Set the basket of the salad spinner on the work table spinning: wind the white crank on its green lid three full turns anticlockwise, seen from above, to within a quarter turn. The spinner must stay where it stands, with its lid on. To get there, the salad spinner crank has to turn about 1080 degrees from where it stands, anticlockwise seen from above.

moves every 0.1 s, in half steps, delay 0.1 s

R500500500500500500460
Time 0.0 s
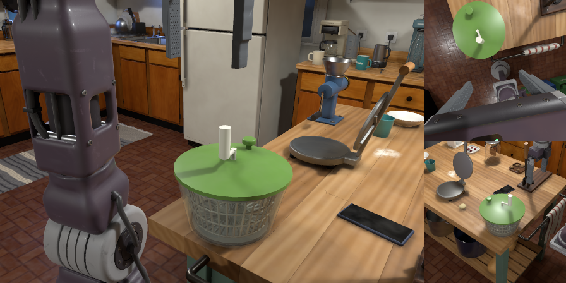C522 R498521377500600500580500440110e468477327

R498510510503498497460
R496524524511496494460
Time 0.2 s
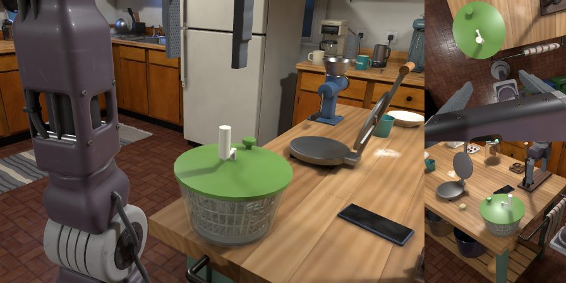C522 R498522378501600501580500440100e468477327

R495542541520492489460
R494556554526490485460
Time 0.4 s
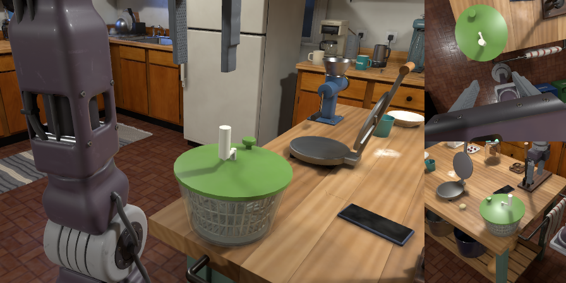C522 R497525381504600506582501442070e467477325

R492564564529488482460
R491566568532488481460
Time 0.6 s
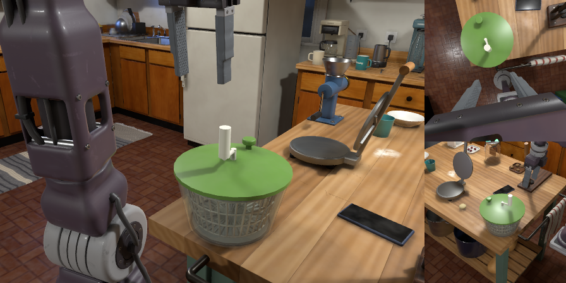C522 R497532388509598515584501445070e466478321

R489564567532488481460
R491564568532488481460
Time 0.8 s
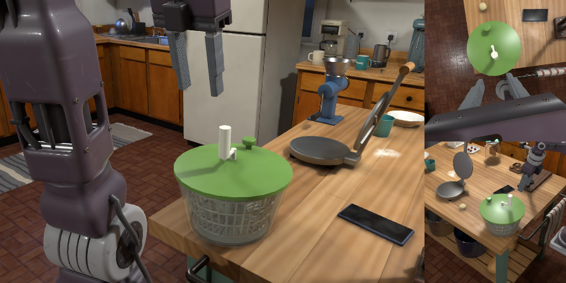C522 R496538394514596526586501449032e464478319

R490554559529488484468
R491542546523490486500
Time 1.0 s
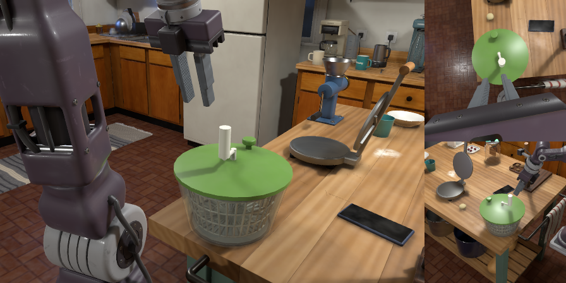C522 R495544400519592535588500452022e464478318

R494524528517494492500
R497512512
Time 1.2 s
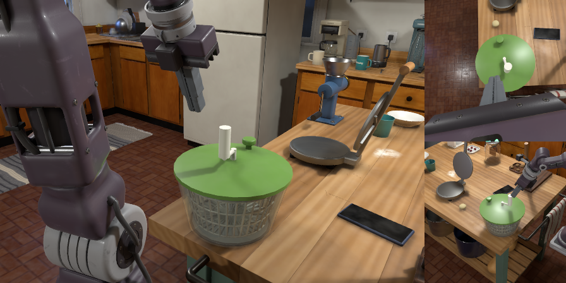C522 R494547403521589540589500454000e463478317

hold
R500500500
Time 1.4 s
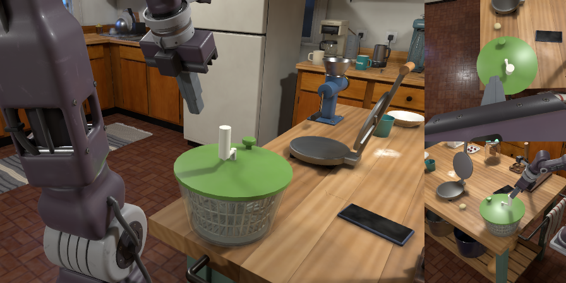C522 R494548404521589541589500455000e463478317

hold
hold
hold
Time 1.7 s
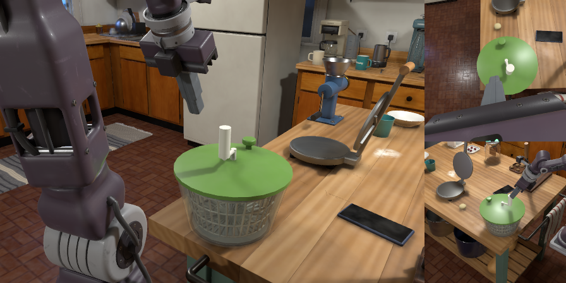C522 R494548404521588542589500455000e463478317

R504512511
R507528518
R511544524
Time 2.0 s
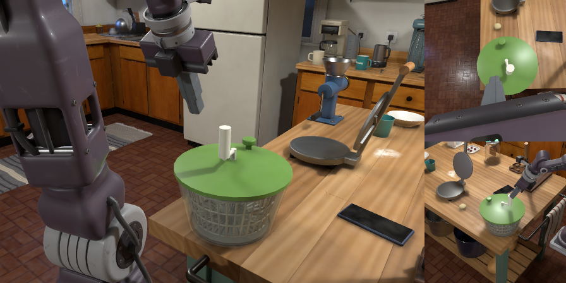C522 R495549405521588542589500455000e464478319

R511550524
R517552516
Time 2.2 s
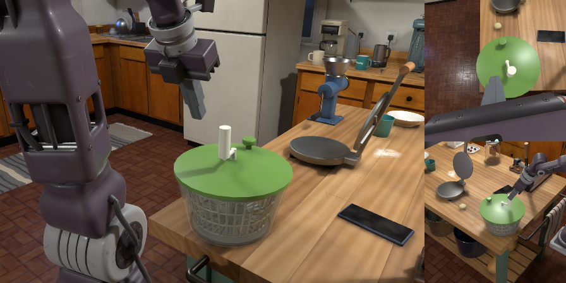C522 R496554407521589541589500455000e465478323

R524548506
R529530493
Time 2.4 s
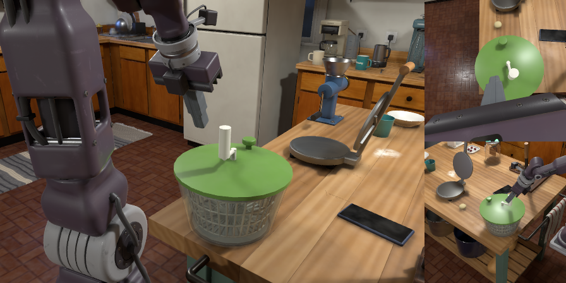C522 R498559409521589541589500455000e466477326

R530512487
R533500475
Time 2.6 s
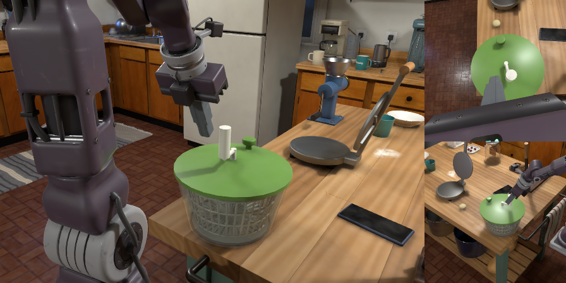C522 R500561408521589542589500455000e466477326

R536498467
R548498464
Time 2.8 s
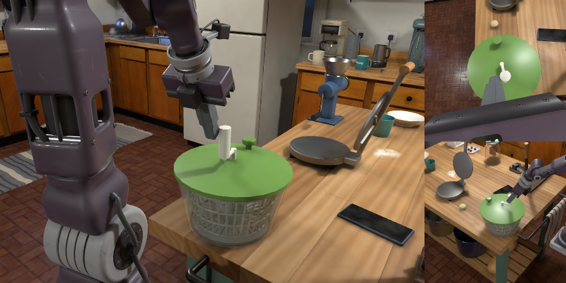C522 R503561405521588542589501455000e466477324

R560500471
R571500487
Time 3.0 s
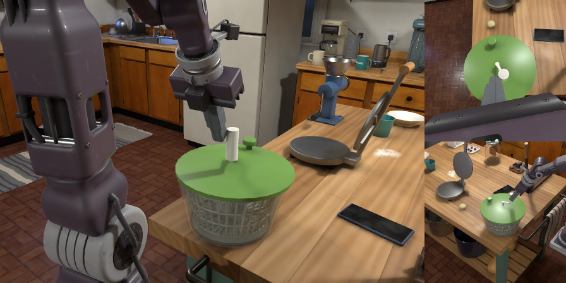C522 R508561402521588542589501455000e467477324

R574500506
R570500525499500497500
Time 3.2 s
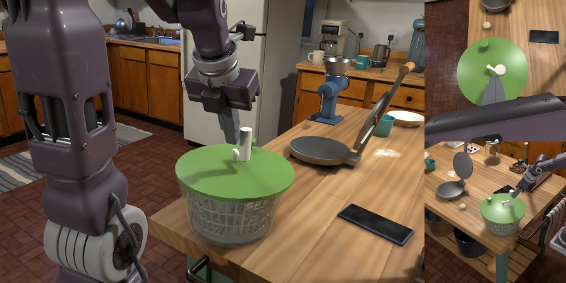C522 R513561401520588542589501455000e468477326

R563500540
R554500558
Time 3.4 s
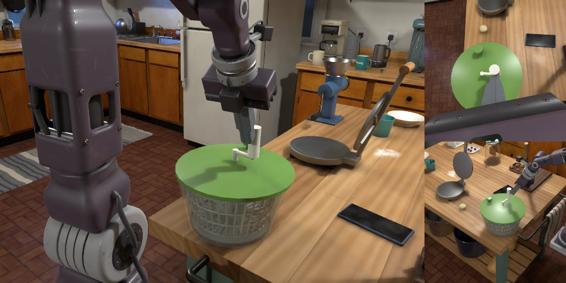C522 R520561403520589542589501455000e470477331

R542500570
R523500577
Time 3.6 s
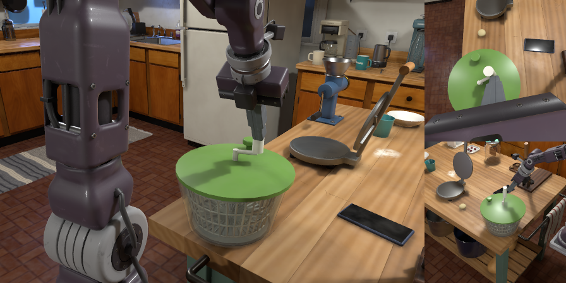C522 R527561410521589541589500455000e476478341

R505500579
R486500579
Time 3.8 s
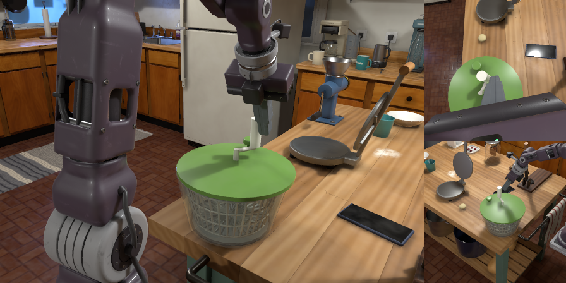C522 R529561417521589541589500455000e478480347

R470500574
R455500564
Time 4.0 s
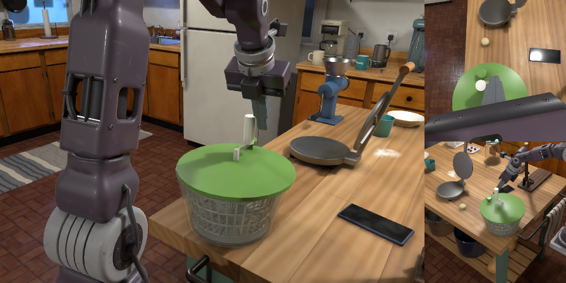C522 R527561425521589541589500455000e478481351

R444498550
R431500534
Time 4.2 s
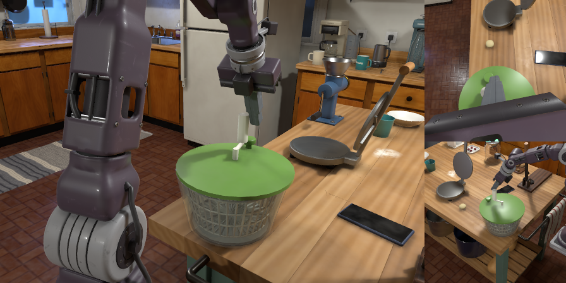C522 R523561431521589541589499455000e477481354

R426502516
R426500494
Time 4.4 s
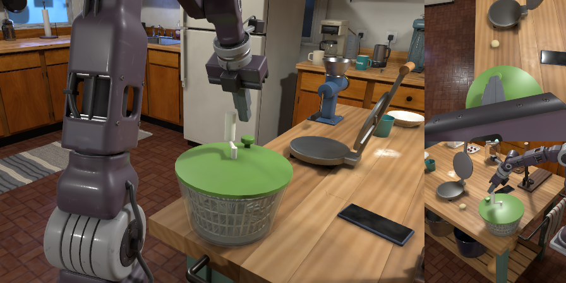C522 R516561434522589541589499455000e474481353

R430498476
R438500458
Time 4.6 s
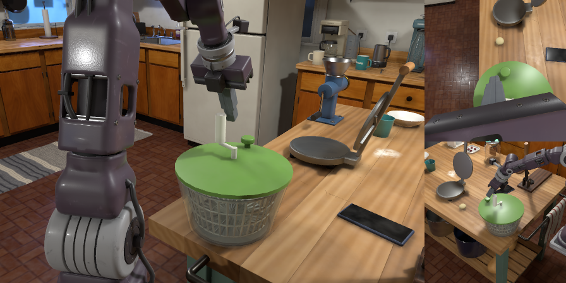C522 R509561433522588542589499455000e472480349

R446502444
R460502431
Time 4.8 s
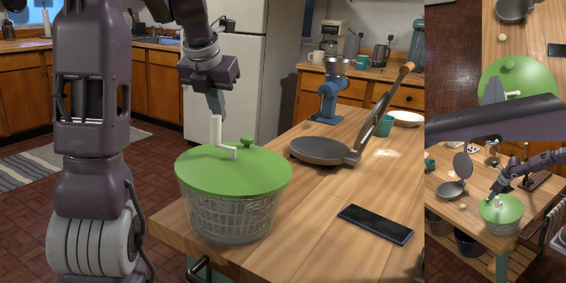C522 R503561428522588542589499455000e470478343

R475502422
R493502419
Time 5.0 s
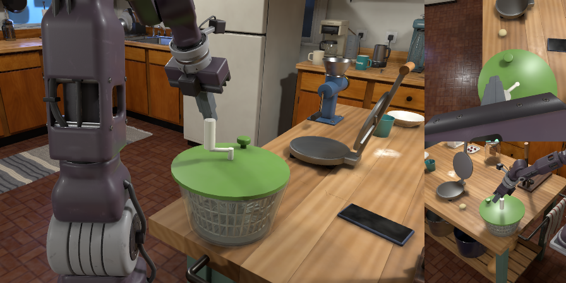C522 R500561422522588542589499455000e470477336

R510500421
R529500428
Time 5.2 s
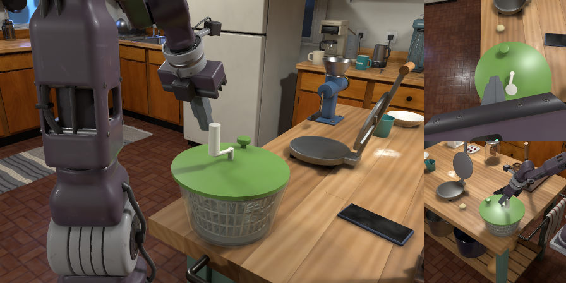C522 R499561414522588542589500455000e470477328

R543500436
R556500450
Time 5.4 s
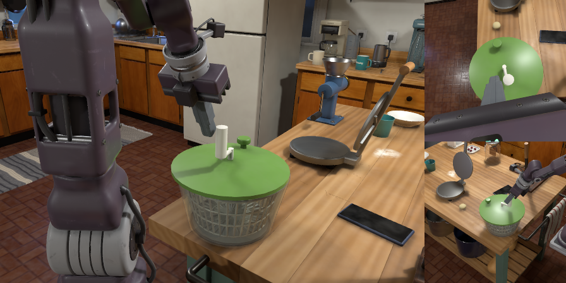C522 R502561407521588542589500455000e470477323

R568500464
R574500486
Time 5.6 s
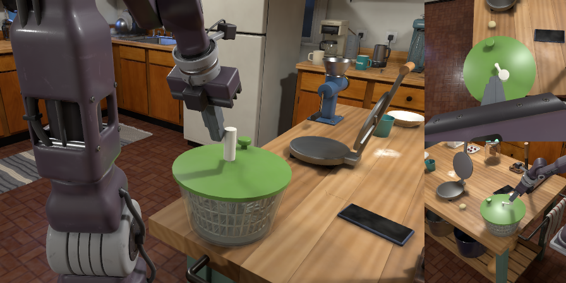C522 R506561403521588542589500455000e470478321

R575502502
R572500524
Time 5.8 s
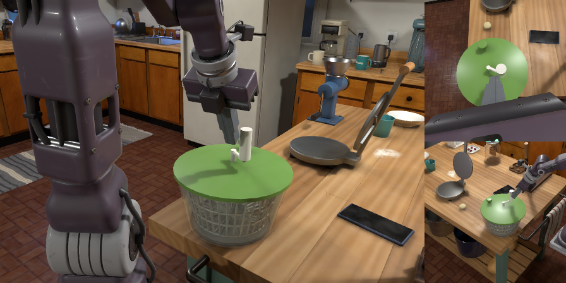C522 R514561401521588542589501455000e472477325

R567500542
R554498558
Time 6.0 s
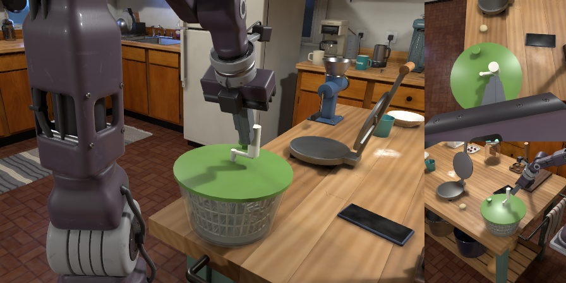C522 R521561404520588542589500455000e473477333

R543500568
R527500570
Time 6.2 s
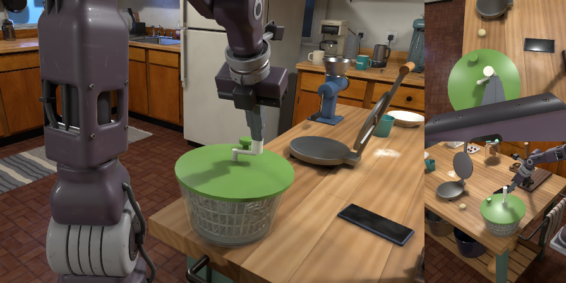C522 R526561409521589542589500455000e473478342

R512500564e498514565
R500500550
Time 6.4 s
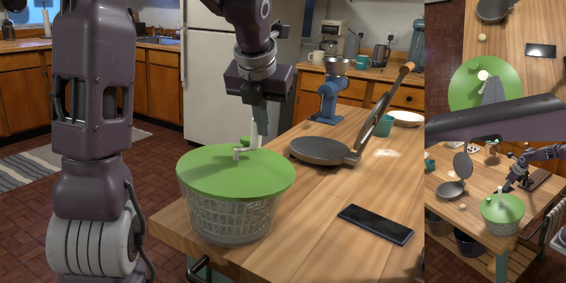C522 R529561416521589541589500455000e474480349

R493500536
R497500518
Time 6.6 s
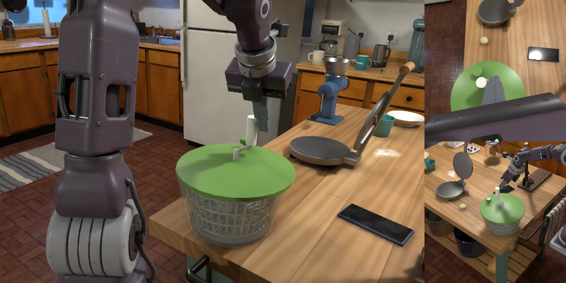C522 R528561421521589541589500455000e473481352

hold
R499498502
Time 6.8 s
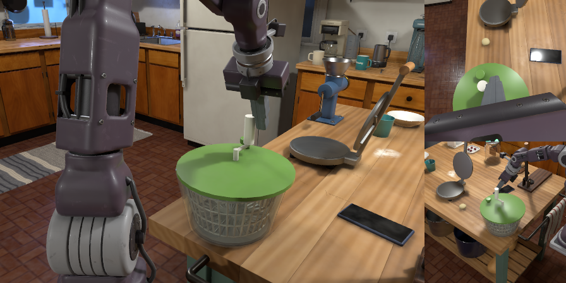C522 R528561422521589541589500455000e473481353

hold
hold
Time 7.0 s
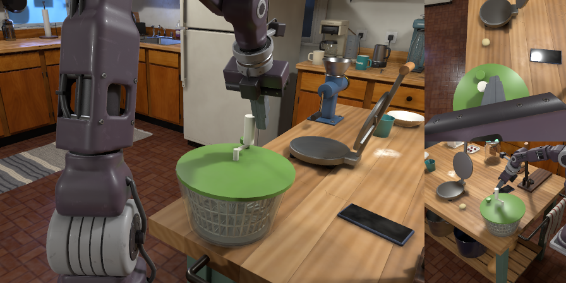C522 R528561422521588542589500455000e473481353

R496500515
R487500531
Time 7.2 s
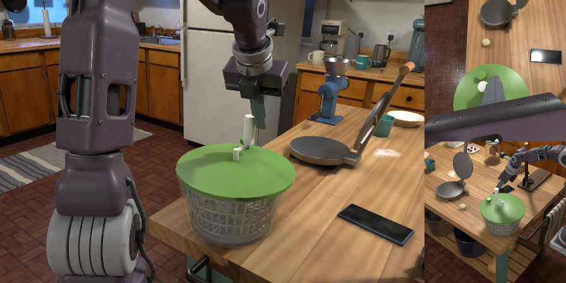C522 R528561422521588542589500455000e473481353

R471500546
R456500551
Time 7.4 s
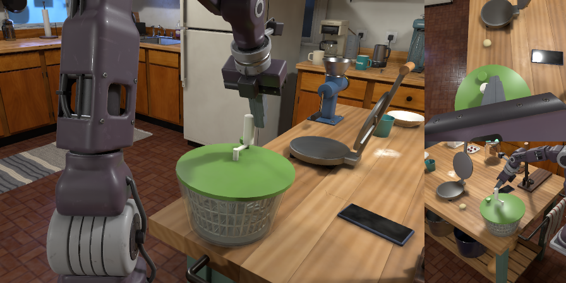C522 R527561425521588542589500455000e473481354

R442500545
R432500532
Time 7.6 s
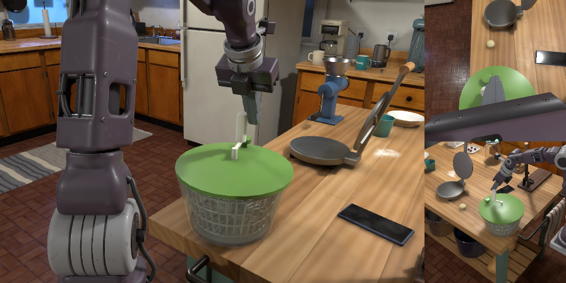C522 R522561431522588541589499455000e470482358

R428502510
R430500492
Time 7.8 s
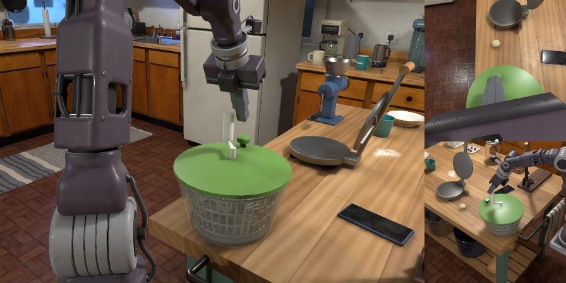C522 R515561434522588541589499455000e467482357

R432500471e491484444
R438500456e507482429
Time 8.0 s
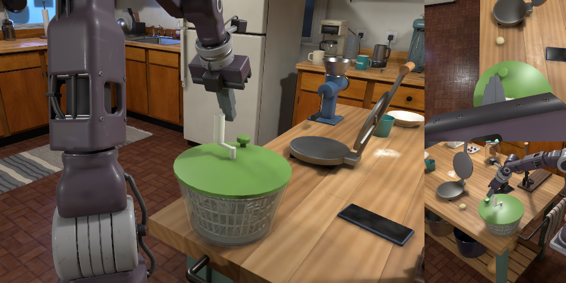C522 R510561433522588542589499455000e466481355

R449502441e522482418
R460502431
